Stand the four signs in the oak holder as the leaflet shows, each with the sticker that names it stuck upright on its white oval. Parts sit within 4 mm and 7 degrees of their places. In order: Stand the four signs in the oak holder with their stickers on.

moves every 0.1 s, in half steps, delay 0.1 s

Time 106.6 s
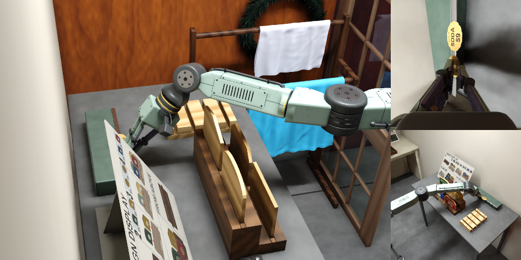C538 R461728532440578485576562519005e585683515

hold
R499502498
R497504499500500500495
R497504499
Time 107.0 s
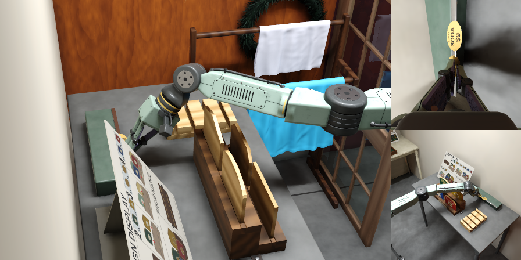C538 R461728532440578485576562519004e585683515

hold
hold
hold
hold
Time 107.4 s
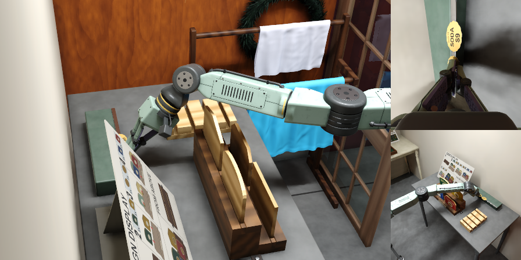C538 R461729532440579485576562519000e585683516

R499500498503498501500
R499500498513490502500
R499498498525484505500
R501498497531480508500
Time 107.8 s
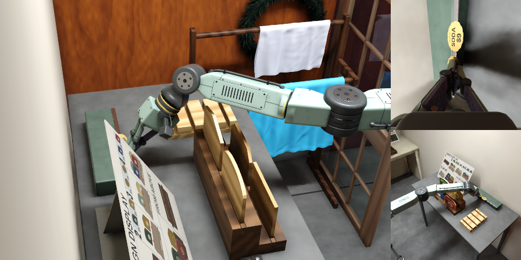C538 R461728531439579488574561528000e585684514

R501502497526482507500
R502502499516488505500
R501500502507496501500
R500498500
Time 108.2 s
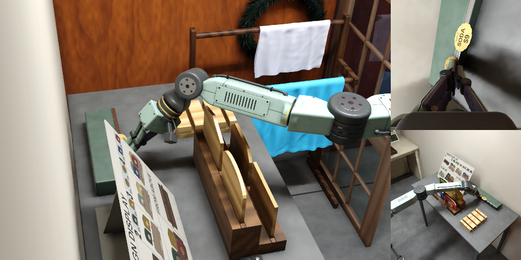C538 R461728531437577493568559543000e586685509

R498496501
hold
R500498500
hold
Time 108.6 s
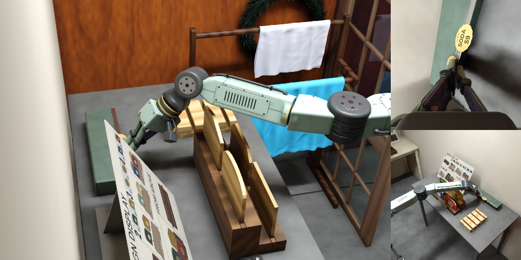C538 R461727531437578493569559542000e586684510

hold
hold
hold
R512474501e505478484
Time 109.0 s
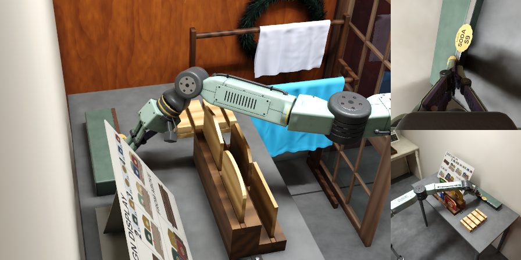C538 R461727531437578493569559542000e586684510

R525444500
R542410494499500503500
R551394485497502504500
R560384478493502508500e541434427
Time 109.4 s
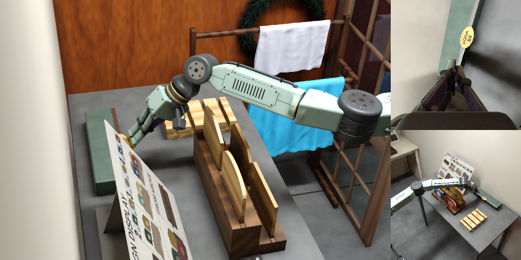C538 R469711530435576492567561541000e590675499

R569386473489502510500e552434423
R583396468487502514500e563438418
R592404461488504515500e575440414
R599420457486504516500
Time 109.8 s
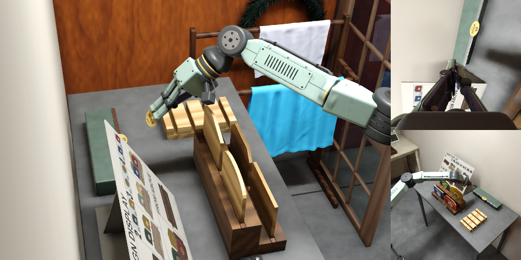C538 R485689523428568487561571535000e603662481

R607430451486504516500
R613454448486502516500
R619470443485502519500e602514411
R620492440483502520500e609530414
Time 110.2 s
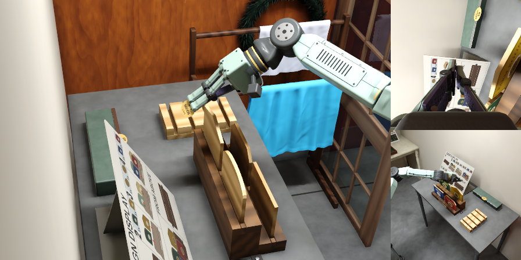C538 R509679513419556483551582525000e624659463

R616510437484502522500e618534423
R616532437484502522500e628542429
R610546443484504522500e628552442
R605566446484502522500
